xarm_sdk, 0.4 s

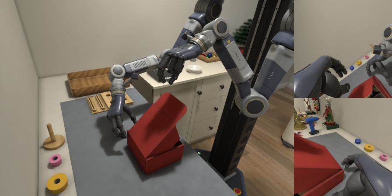R 598 -14 73, -31 45 -84, 80 60 2, 81, tips 15 -1 125, 24 95 126, 6 94 126, -10 40 66, -22 39 59. L 481 50 290, 39 9 -92, -92 0 -39, 23, tips 15 -28 125, 24 -66 126, 6 -66 125, -10 -40 66, -21 -39 60. Base. Camera 812 503 545, -42 -75 -51, -88 48 3
right.set_servo_cartesian([597.6, -14.2, 72.9, 178.4, -32.9, 127.7])
right.set_gripper_position(716)
right.move_thumb(14.6, -1.1, 124.8)
right.move_index(23.6, 94.9, 125.8)
right.move_middle(6.4, 94.5, 125.5)
right.move_ring(-10.0, 39.8, 65.7)
right.move_little(-21.7, 39.1, 59.2)
left.set_servo_cartesian([480.9, 49.8, 290.3, -157.0, 4.6, -88.3])
left.set_gripper_position(207)
left.move_thumb(15.2, -27.6, 124.6)
left.move_index(23.7, -66.2, 125.6)
left.move_middle(5.9, -65.7, 125.0)
left.move_ring(-10.0, -40.3, 66.2)
left.move_little(-21.2, -38.7, 59.8)
base.move(0.0, 0.0, 0.0)

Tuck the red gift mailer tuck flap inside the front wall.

right.set_servo_cartesian([588.2, -1.5, 62.7, 178.3, -32.9, 128.1])
right.set_gripper_position(850)
right.move_thumb(14.7, -12.2, 122.7)
right.move_index(23.5, 105.6, 123.7)
right.move_middle(6.4, 106.0, 125.3)
right.move_ring(-10.1, 39.9, 65.8)
right.move_little(-21.4, 39.0, 59.2)
left.set_servo_cartesian([442.7, 52.1, 251.3, -144.8, 4.2, -87.0])
left.set_gripper_position(195)
left.move_thumb(15.1, -28.7, 124.6)
left.move_index(23.7, -65.7, 125.6)
left.move_middle(5.9, -65.8, 125.0)
left.move_ring(-10.1, -40.6, 65.7)
left.move_little(-20.8, -38.7, 59.9)
base.move(0.1, -0.1, 0.0)
